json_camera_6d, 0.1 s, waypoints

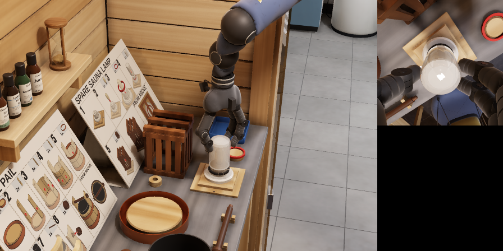R 87 44 1730, -1 86 51, 81 -29 51, 49, tips 0 -37 176, 15 34 178, -15 34 178. Base. Camera 1062, 2 -86 -52
{"arm": {"position": [0.087, 0.044, 1.730], "rotation": [-0.587, -0.417, 0.694, 0.809, -0.291, 0.510], "gripper": 0.049, "thumb": [0.000, -0.037, 0.176], "index": [0.015, 0.034, 0.178], "middle": [-0.015, 0.034, 0.178]}, "base": [0.000, 0.000, 0.000]}

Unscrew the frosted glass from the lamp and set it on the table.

{"arm": {"position": [0.087, 0.045, 1.730], "rotation": [-0.779, -0.324, 0.537, 0.627, -0.388, 0.676], "gripper": 0.034, "thumb": [0.000, -0.021, 0.173], "index": [0.015, 0.025, 0.176], "middle": [-0.015, 0.023, 0.175]}, "base": [0.000, 0.000, 0.000]}
